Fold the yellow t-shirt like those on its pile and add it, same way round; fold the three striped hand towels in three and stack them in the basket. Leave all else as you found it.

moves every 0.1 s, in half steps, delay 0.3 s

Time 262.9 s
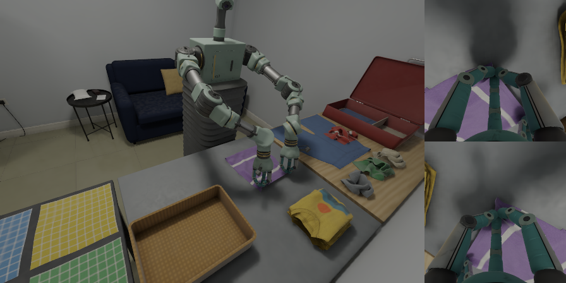C537 R574666389516595474449530580000t500497646i510508647m495505646e501579417 L614666414516595474550469419000t500506647i507496647m494495646e618587495

R500508500500502500500 L501508501500498500500
R501516501 L501518501
R501518501 L501518501499498501500
L500512500
hold
hold
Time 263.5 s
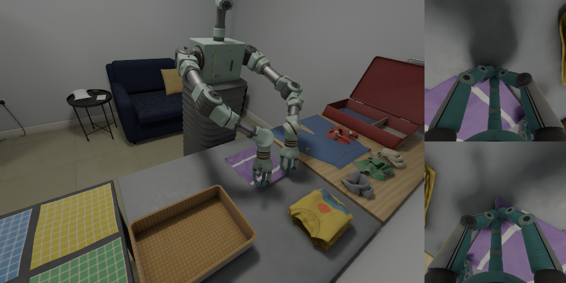C537 R574666389516595474449531581000t500497646i510507647m495505646e502580417 L614666414516595474550469419000t500506647i507496647m494495646e618588495

hold
hold
R497500500t500525481i468479471m528481473 L502496504t500472480i468518471m530519472
R493500499t500507492i483489486m512491488 L503496505t500490491i484509487m514510488
R491500498t500485500i505501497m490503499 L505496507t500511498i506496498m492497498
R490498496t500483500i513506499m482508501 L506496508t500519499i515491500m484492500
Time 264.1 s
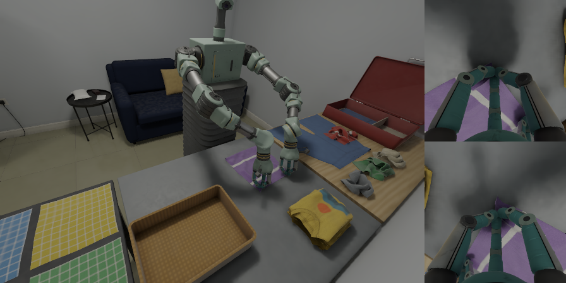C537 R574668389516595474450531581000t500497646i510507647m495505646e502581418 L614669413516595473551469420000t500506647i507496647m494495646e617589495

R491496498t500477501i516508501m481511502 L506496508t500520500i517488501m482490501
R491496498t500486501i512507503m487508503 L506496508t500513501i514491502m486492502
R491496498t500493500i505503501m495503501 L506496508t500504500i505496501m495497501
R491496498t500499501 L507498507
R491496498 L506498505t500499500i499500500
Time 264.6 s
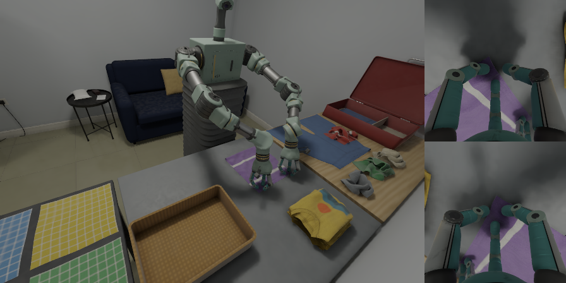C537 R573669388516595474450530581031t500477646i521512646m479512646e501581418 L615669414516595474551469419032t500525646i520489646m479488646e618589496

R491496498t500501500 L506498505
R493496499 Lm501500500
R494494500 L502494507
R495482506 L498482509
R494466510 L495466512i500501501
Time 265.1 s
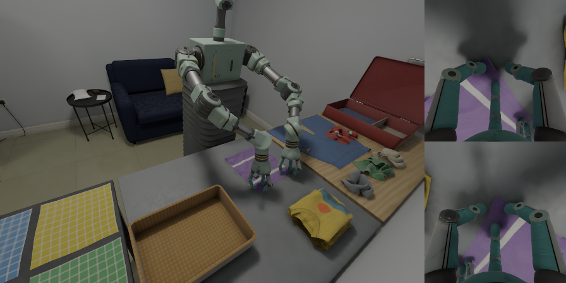C537 R572669387516595474450531581037t500474647i523513646m477513646e500581417 L617669415516595474551469420037t500526646i522487646m477487646e619589497

R492452512e494464489 L492452512
R491448513 L492448512
R494460510 L494460510
hold
hold
